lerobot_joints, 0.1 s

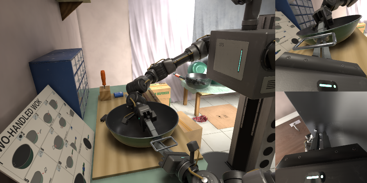R joints 68 -1 -76 56 -41 28 -36, 558 206 76, -17 93 -32, -10 -34 -94, 12. L joints 59 58 -102 89 27 40 -138, 553 240 61, 35 -94 2, -82 -32 -47, 8. Torso joints 599. Base. Camera 701 727 475, -15 -92 -36, -98 18 -5
{"right_j1.pos": 67.6, "right_j2.pos": -1.3, "right_j3.pos": -75.8, "right_j4.pos": 55.9, "right_j5.pos": -40.9, "right_j6.pos": 28.1, "right_j7.pos": -36.5, "right_grip.pos": 11, "left_j1.pos": 59.2, "left_j2.pos": 58.1, "left_j3.pos": -102.4, "left_j4.pos": 89.5, "left_j5.pos": 27.4, "left_j6.pos": 40.4, "left_j7.pos": -137.6, "left_grip.pos": 7, "t1.pos": 599.1, "forward.pos": 0.0, "left.pos": 0.0, "turn_left.pos": 0.0}

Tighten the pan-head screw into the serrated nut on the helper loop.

{"right_j1.pos": 69.6, "right_j2.pos": -0.3, "right_j3.pos": -81.8, "right_j4.pos": 57.3, "right_j5.pos": -34.4, "right_j6.pos": 30.8, "right_j7.pos": -52.9, "right_grip.pos": 11, "left_j1.pos": 59.4, "left_j2.pos": 58.2, "left_j3.pos": -102.5, "left_j4.pos": 89.5, "left_j5.pos": 27.3, "left_j6.pos": 40.5, "left_j7.pos": -137.8, "left_grip.pos": 0, "t1.pos": 599.1, "forward.pos": 0.0, "left.pos": 0.0, "turn_left.pos": 0.0}
